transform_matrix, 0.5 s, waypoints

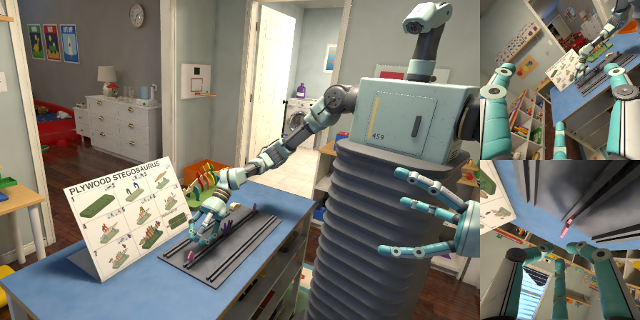R 530 -371 96, 74 22 -64, -28 96 0, 24, tips 0 -20 146, 17 10 147, -17 10 147. L 438 149 415, 12 -99 -7, -98 -11 -16, 142, tips 0 82 147, 71 -41 147, -71 -41 147. Base. Camera 989 287 652, -65 -69 -32, -74 67 7
right matrix: -0.614 -0.282 0.737 0.530 -0.182 0.959 0.216 -0.371 -0.768 -0.002 -0.640 0.096; gripper: 0.024; thumb: 0.000 -0.020 0.146; index: 0.017 0.010 0.147; middle: -0.017 0.010 0.147
left matrix: -0.152 -0.980 0.125 0.438 -0.089 -0.112 -0.990 0.149 0.984 -0.162 -0.071 0.415; gripper: 0.142; thumb: 0.000 0.082 0.147; index: 0.071 -0.041 0.147; middle: -0.071 -0.041 0.147
base: 0.000 0.000 0.000

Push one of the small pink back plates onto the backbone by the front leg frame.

right matrix: -0.621 -0.282 0.732 0.551 -0.178 0.959 0.218 -0.365 -0.764 0.005 -0.646 0.048; index: 0.017 0.010 0.146
left matrix: -0.154 -0.980 0.125 0.438 -0.090 -0.112 -0.990 0.149 0.984 -0.163 -0.071 0.414
